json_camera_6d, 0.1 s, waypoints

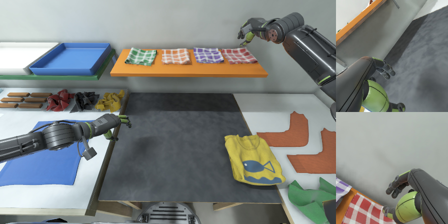R 345 -335 604, 0 12 99, 1 -99 12, 23, tips 15 28 125, 24 65 125, 6 65 125, -10 41 65, -22 39 60. L -199 85 562, 19 45 87, -60 76 -26, 60, tips 15 -9 125, 23 -84 125, 6 -84 125, -10 -40 66, -22 -39 59. Base. Camera 610, 0 -66 -75
{"right": {"position": [0.345, -0.335, 0.604], "rotation": [-1.000, -0.010, -0.002, 0.009, -0.992, 0.123], "gripper": 0.023, "thumb": [0.015, 0.028, 0.125], "index": [0.024, 0.065, 0.125], "middle": [0.006, 0.065, 0.125], "ring": [-0.010, 0.041, 0.065], "little": [-0.022, 0.039, 0.060]}, "left": {"position": [-0.199, 0.085, 0.562], "rotation": [0.778, 0.475, -0.411, -0.599, 0.758, -0.258], "gripper": 0.060, "thumb": [0.015, -0.009, 0.125], "index": [0.023, -0.084, 0.125], "middle": [0.006, -0.084, 0.125], "ring": [-0.010, -0.040, 0.066], "little": [-0.022, -0.039, 0.059]}, "base": [0.000, 0.000, 0.000]}

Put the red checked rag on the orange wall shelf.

{"right": {"position": [0.345, -0.326, 0.586], "rotation": [-1.000, 0.004, -0.013, -0.006, -0.990, 0.139], "gripper": 0.023, "thumb": [0.015, 0.028, 0.124], "index": [0.024, 0.066, 0.125], "middle": [0.006, 0.065, 0.125], "ring": [-0.010, 0.041, 0.066], "little": [-0.021, 0.039, 0.060]}, "left": {"position": [-0.200, 0.085, 0.562], "rotation": [0.778, 0.475, -0.412, -0.599, 0.758, -0.258], "gripper": 0.060, "thumb": [0.015, -0.009, 0.125], "index": [0.023, -0.084, 0.125], "middle": [0.006, -0.085, 0.125], "ring": [-0.010, -0.041, 0.066], "little": [-0.021, -0.039, 0.059]}, "base": [0.000, 0.000, 0.000]}
